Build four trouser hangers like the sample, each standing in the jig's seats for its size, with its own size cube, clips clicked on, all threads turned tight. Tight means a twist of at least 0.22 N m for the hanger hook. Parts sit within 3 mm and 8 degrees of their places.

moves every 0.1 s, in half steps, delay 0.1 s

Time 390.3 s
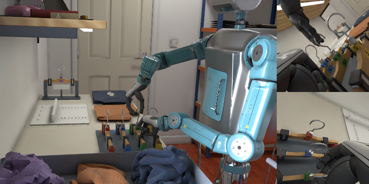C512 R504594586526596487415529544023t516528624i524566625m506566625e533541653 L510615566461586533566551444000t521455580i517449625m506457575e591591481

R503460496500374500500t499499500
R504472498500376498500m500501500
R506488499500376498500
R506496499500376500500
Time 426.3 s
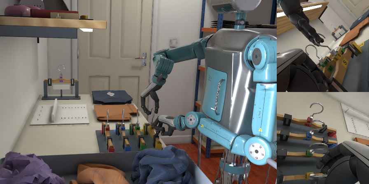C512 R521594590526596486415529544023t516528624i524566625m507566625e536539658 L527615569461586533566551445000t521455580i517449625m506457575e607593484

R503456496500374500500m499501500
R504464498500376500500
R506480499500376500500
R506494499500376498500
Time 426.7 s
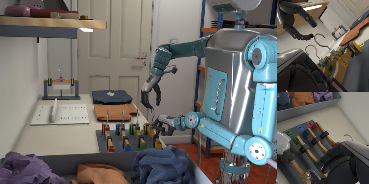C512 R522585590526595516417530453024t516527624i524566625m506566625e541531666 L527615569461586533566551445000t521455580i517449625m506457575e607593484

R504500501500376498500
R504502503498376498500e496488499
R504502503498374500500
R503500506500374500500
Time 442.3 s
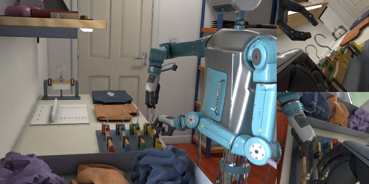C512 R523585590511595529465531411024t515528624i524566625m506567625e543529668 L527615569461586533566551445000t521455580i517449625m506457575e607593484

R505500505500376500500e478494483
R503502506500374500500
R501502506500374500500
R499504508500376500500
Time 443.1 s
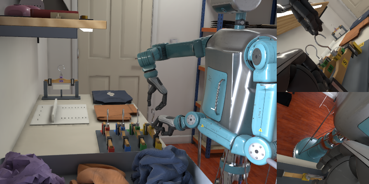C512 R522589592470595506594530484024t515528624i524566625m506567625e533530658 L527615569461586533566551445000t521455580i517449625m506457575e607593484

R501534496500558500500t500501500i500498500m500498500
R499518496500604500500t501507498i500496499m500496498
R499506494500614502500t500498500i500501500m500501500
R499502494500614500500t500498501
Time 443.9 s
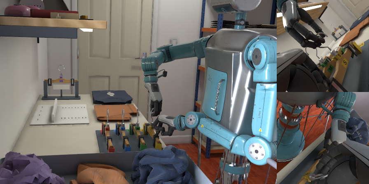C512 R523595591494595530519531407020t514529624i524564625m506564625e540533665 L527615569461586533566551445000t521455580i517449625m506457575e607593484

R493502495500614500500
R494500497498614500500t501507498
R494500497498614500500t501495501i501504501m500504501
R492500499500614500500t501493502e495512493
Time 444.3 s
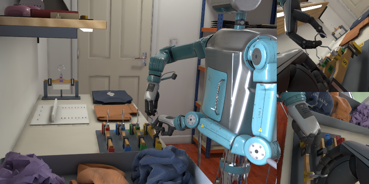C512 R522595590517595525445530422010t514535623i523560624m506560624e544535668 L527615569461586533566551445000t521455580i517449625m506457575e607593484

R494500499500594500500t502493501
R496500499500550500500t502496501m500502501
Rt503498500
R498502500502502500500m500502501
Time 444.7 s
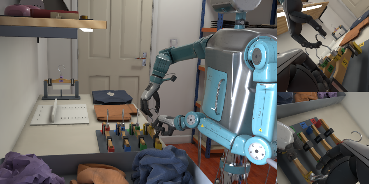C512 R522595590527595512414530460021t513527624i524564625m506563624e544537666 L527615569461586533566551445000t521455580i517449625m506457575e607593484

Rt504500500m500502501
Rt504501500
Rt504502500 L498500500500500500500
Rm500502501
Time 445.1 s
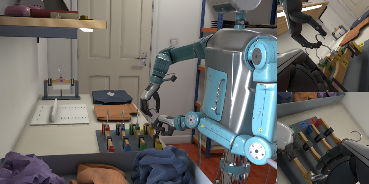C512 R522595590527595513413530461022t514526624i524564625m506564625e543537666 L527615569461586533566551445000t521455580i517449625m506457575e607593484

Rt504503500 Li500499500
L500504500
Rt503503500
Rt503503500
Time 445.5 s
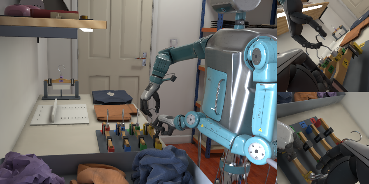C512 R522595590527595513413530461021t515528625i524564625m506565625e543537666 L527615569461586533566552445000t521455580i517451625m506457575e607593484

R500500500500510500500 L500506500
R498500500500540500500t503503500 L502516498498500496500i499497500
R498502500498570502500 L504522498
R496502502500582502500 L501522496496500497500
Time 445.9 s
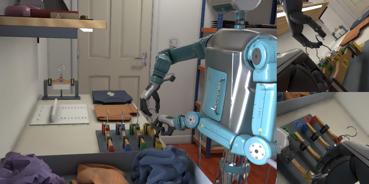C512 R522595590529595508407530477021t515529625i524564625m506565626e543538665 L527615569461586533566551445000t521455580i517450625m506457575e607593484

R496502502500584500500
R495502505500586500500 L500520498
R497502504500584500500t503503499e480522468
R499502506502574500500m500499500
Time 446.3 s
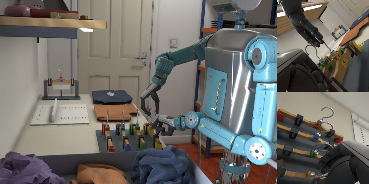C512 R521595590527596489410530533021t514529625i524564625m507566626e540543660 L527615569461586533566551445000t521455580i517448626m506457575e607593484

R497502506502568500500e475496475
R497502506502566500500t505504499e469476478
R497502506502558500500t506505499m499499500e472472483
R499502504500534500500t507506499m498499499 Li500500499
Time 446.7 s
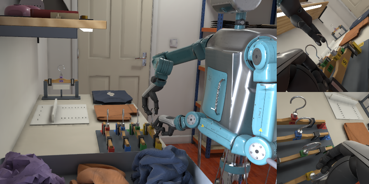C512 R521595590520596479432529567022t512527625i524564625m508565626e535543655 L527615569461586533566551445000t521455580i517448626m506457575e607593484

Rt508507499m498498499
hold
Rt509508498 Li500501499
R498500500500500500500t510508498m498498499
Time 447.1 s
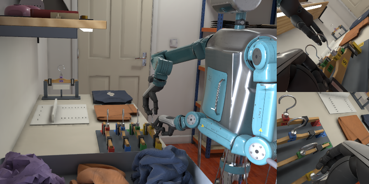C512 R521595590517596476442529576023t512527625i524564625m507565625e533541654 L527615569461586533566551445000t521455580i517448626m506457575e607593484

hold
Rt511508498
Rt511508498m498497499
hold
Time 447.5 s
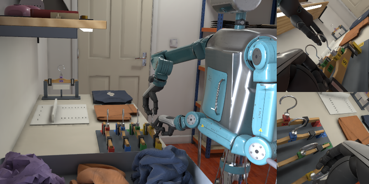C512 R521595590516596476441529576022t513528624i524564625m507566625e533541654 L527615569461586533566551445000t521455580i517449625m506457575e607593484

R498502502500496498500t510503499i500505501m497502500 L500518498i500502499
R499502504501486496500t510503499i500505500 L500514498498500498500
R499500504502476498500t510502499m498503500 L500510500
R499500504502472498500m499503500 L500506500500500498500
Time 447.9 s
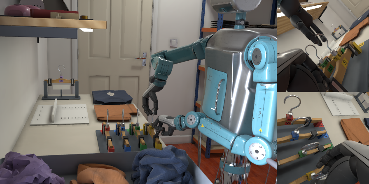C512 R521595589519596478436529571026t519526625i524568626m505566625e533541654 L527615569461586533566551445000t521455580i517449625m506457575e607593484

R499500504500470498500m499504500 L502506500
R498498502500470500500t500504499
R498496500500470500500t498503499m499505501 L502506500
R498496500500470500500t496503499
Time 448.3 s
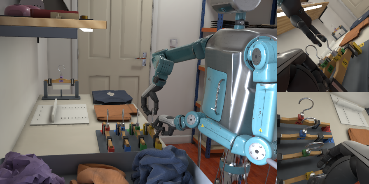C512 R521595590523596483423529557028t523526624i524569625m504569625e534539656 L527615569461586533566551445000t521455580i517450625m506457575e607593484

R500496500500470500500t495502499m502501501
R500496498500470500500t495502499m502499500
R500494498498470500500t496500500m502498500 L500500500
R500490498498470500500t497498501 L500492498
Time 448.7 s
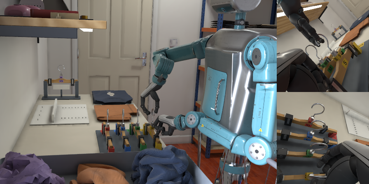C512 R521594590527596488413529539026t518528623i524569625m506570625e536538658 L527615569461586533566551445000t521455580i517450625m506457575e607593484

R502488498500468500500t498497501e503480510 L502482500
R502486498500468500500 L500476500
R502486498500468500500 L500474500i500498501
R500486498500468498500 L500474500
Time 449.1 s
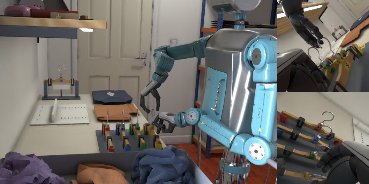C512 R521591590528596494406529519028t515526624i524569625m506569625e537534661 L527611569462586533566550445000t521456580i517453624m506457575e606593484

R500476500500474498500t500493500i500506500m500506500 L497458494i500498501
R498456502t500488500i500511500m500511500 L490430485i499500500
R494444513500494502500t500483500i500516500m500516500 L480414466i500501500
R484446532498490502500t500482500i500518500m500518500 L469418445
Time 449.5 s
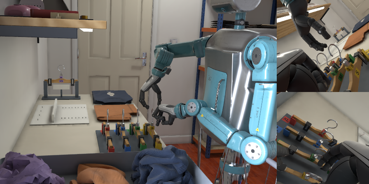C512 R521586590530596499405530505039t515520624i524574625m506574625e538531663 L527603568462586533566550445000t521455580i517452625m506457575e604593483

R477458543499482504500t500481500i500518500m500518500 L461428428
R477468543499474506500t500481500i500515501m500518500 L458434423
R477474541499468506500t500484499i500512500m500516500 L458436421
R476478545497466506500i500509498 L456438421
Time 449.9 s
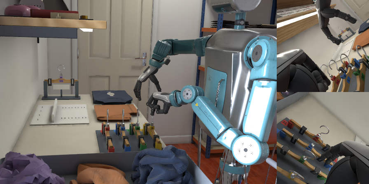C512 R517576599526597502404526490090t515494625i524599626m506599626e546525670 L518585552462586533566550445000t521455580i517453624m506457575e593590474

R474478552497466508500t500496499 L456438421
R473476556497466508500 L456440421
R471474558499466508500 L460444426
R469474558499466508500 L466454440
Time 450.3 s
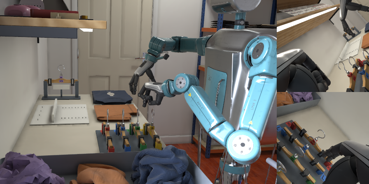C512 R512572608521598505407521469096t515488623i524605624m506606626e559521678 L510574538462586533566551445000t521455580i517453624m506457575e582583461

R473478556497468508500 L477470461
R474480552497470506500 L490486481
R482486536499478504500
R490492517
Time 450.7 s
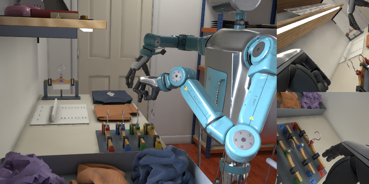C512 R505567621513599508417515446096t515488623i524606624m506606626e569518682 L505567529462586533566550445000t521455580i517453624m506457575e578578454

R497498504502496502500
R500500500
R502500500500500500500
hold
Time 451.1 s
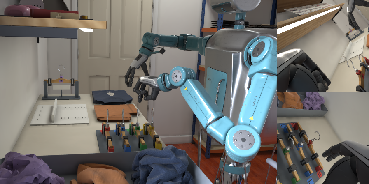C512 R505566622512599509419515444096t515488623i524606624m506606626e570518682 L505567529462586533566550445000t521455580i517453624m506457575e578578453

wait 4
R502502500
hold
hold
hold
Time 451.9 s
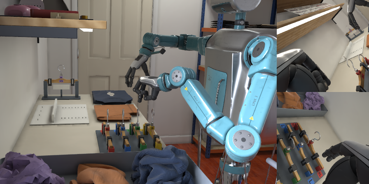C512 R505566622512599508418515444096t515488623i524606624m506606626e570518682 L505567529462586533566550445000t521455580i517453624m506457575e578578454

hold
hold
hold
hold
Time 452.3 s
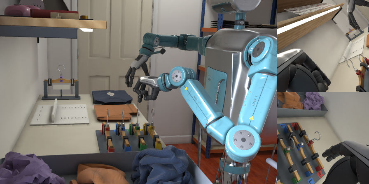C512 R505566622512599508418515444096t515488623i524606624m506606626e570518682 L505567529462586533566550445000t521455580i517453624m506457575e578578454

hold
hold
hold
hold
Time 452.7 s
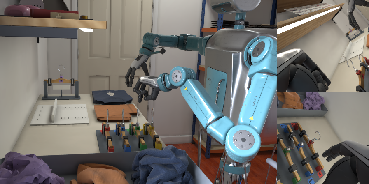C512 R505566622512599508418515444096t515488623i524606624m506606626e570518682 L505567529462586533566550445000t521455580i517453624m506457575e578578454

done
